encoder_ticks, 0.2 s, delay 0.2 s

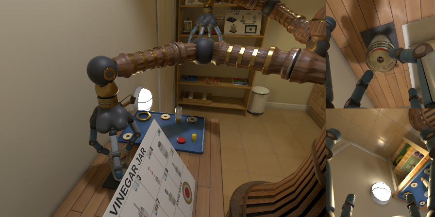R joints 55 110 -79 94 110 -99 -48, 688 -320 359, 0 0 -100, 0 100 0, 195, tips 0 -110 179, 109 0 179, 0 109 179, -109 0 179. L joints -12 92 89 86 -92 -91 -29, 687 574 149, 0 0 -100, -72 -70 0, 54, tips 0 37 178, 118 0 176, 0 -37 178, -118 0 175. Torso joints 312. Base. Camera 299 912 586, 44 -75 -50, -87 -50 -2
2675,3295,1147,3112,3305,924,1501,195,0,-110,179,109,0,179,0,109,179,-109,0,179,1913,3098,3065,3023,1002,1016,1712,54,0,37,178,118,0,176,0,-37,178,-118,0,175,312,0,0,2048

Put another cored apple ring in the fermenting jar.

2675,3295,1147,3112,3304,924,1501,195,0,-110,179,109,0,179,0,109,179,-109,0,179,1913,3098,3066,3023,1002,1016,1713,78,0,49,179,144,0,159,0,-49,178,-144,0,159,312,0,0,2048
